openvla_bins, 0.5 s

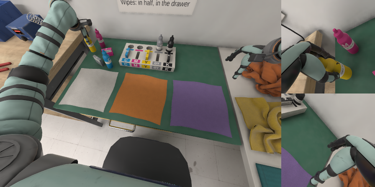R 367 -106 375, 5 46 89, 17 -88 45, 81, tips 13 -8 104, 18 86 105, 3 86 106. L -321 -327 573, 5 46 89, 35 82 -45, 28, tips 13 -16 104, 18 -57 105, 4 -57 105. Base. Head 10 48. Camera 1241, -4 -46 -89

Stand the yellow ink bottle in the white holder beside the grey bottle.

128 128 128 128 128 128 255 128 128 128 128 128 128 128 128 128 178 114 91 131 147 165 42 128 128 128 128 128 128 128 128 128 128 128 128 128 128
